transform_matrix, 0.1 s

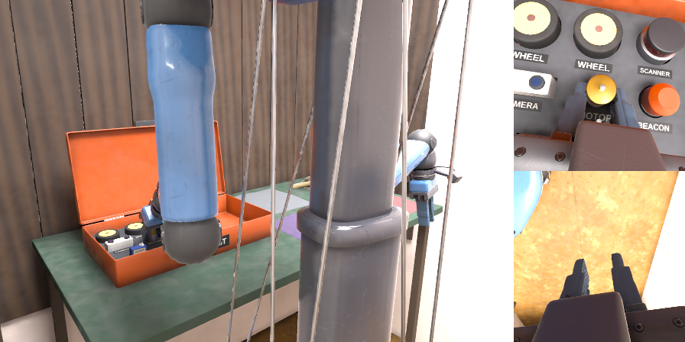R 97 -502 103, -13 -10 -99, 34 -94 5, 30. L 468 190 63, 66 11 -75, 15 -99 -1, 31. Base. Camera -545 418 492, 85 -48 -24, -49 -87 1
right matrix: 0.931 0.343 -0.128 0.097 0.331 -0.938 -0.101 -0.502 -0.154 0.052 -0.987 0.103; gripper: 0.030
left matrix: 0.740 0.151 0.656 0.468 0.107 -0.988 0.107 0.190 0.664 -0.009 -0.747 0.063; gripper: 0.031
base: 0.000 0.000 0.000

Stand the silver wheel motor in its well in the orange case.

right matrix: 0.931 0.342 -0.127 0.097 0.331 -0.938 -0.101 -0.502 -0.154 0.052 -0.987 0.103
left matrix: 0.738 0.151 0.658 0.468 0.110 -0.989 0.104 0.190 0.666 -0.004 -0.746 0.063; gripper: 0.000
